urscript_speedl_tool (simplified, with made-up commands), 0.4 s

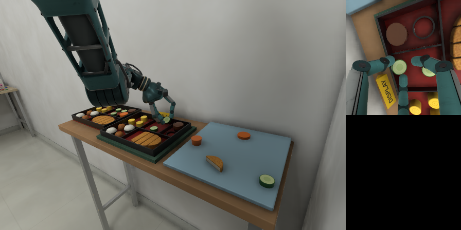R -60 298 698, 30 95 1, -94 30 -15, 40, tips 0 -28 152, 23 13 151, -26 15 152. Base. Camera 345, -3 38 92, 100 9 0

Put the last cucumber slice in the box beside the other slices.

speedl(in_tool([0.086, -0.063, -0.054, -0.05, -0.01, 0.07]), a=5)
rq_move(181)
set_thumb([0.000, -0.007, 0.001])
set_index([0.005, 0.003, 0.003])
set_middle([0.000, 0.000, 0.000])
set_base([0.000, 0.000, 0.000])
